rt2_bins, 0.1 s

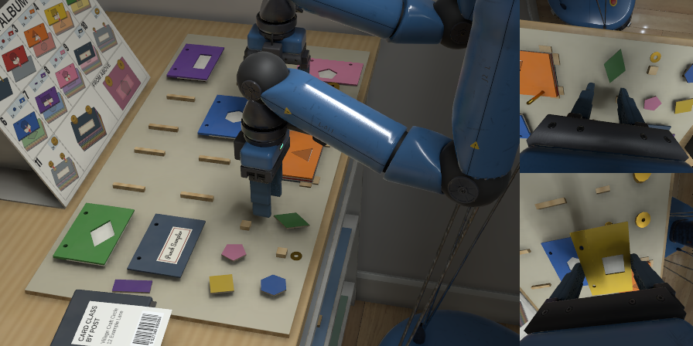R 455 -118 79, 0 -1 -100, -100 -3 0, 83. L 402 147 49, -1 -1 -100, 5 100 -1, 43. Base. Camera 105 1167 918, 23 -76 -61, -96 -27 -2

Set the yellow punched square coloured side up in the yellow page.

0 117 147 128 128 128 128 57 131 151 128 128 128 142 138 128 128 128
